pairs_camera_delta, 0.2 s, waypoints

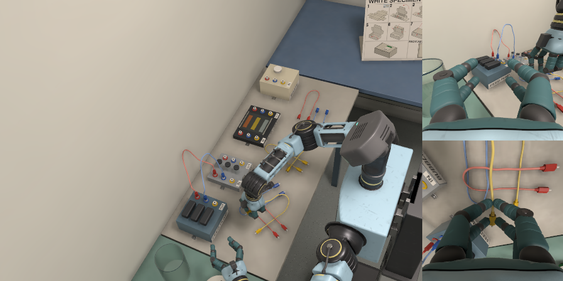R 158 262 1741, 5 52 85, 58 68 -45, 0, tips 19 -7 132, 19 8 132, -19 11 131, -19 -12 130. L 40 370 1591, -38 -68 62, 92 -38 14, 48, tips 18 32 131, 19 -32 131, -19 -33 131, -19 33 131. Base. Camera 1615, -13 -62 -77

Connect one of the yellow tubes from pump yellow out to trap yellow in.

R: position x=-4 y=-20 z=-12 rotation rx=+3.9 ry=-19.3 rz=-0.7 thumb thumb_x=+0 thumb_y=+16 thumb_z=-8 index index_x=+0 index_y=-23 index_z=-13 middle middle_x=+0 middle_y=-20 middle_z=-9 ring ring_x=+0 ring_y=+19 ring_z=-9 | L: position x=+4 y=-1 z=+4 grip=+1 thumb thumb_x=+0 thumb_y=+0 thumb_z=+0 index index_x=+0 index_y=+0 index_z=+0 middle middle_x=+0 middle_y=+0 middle_z=+0 ring ring_x=+0 ring_y=+0 ring_z=+0 | base forward=+0 left=+0 turn_left=+0.0
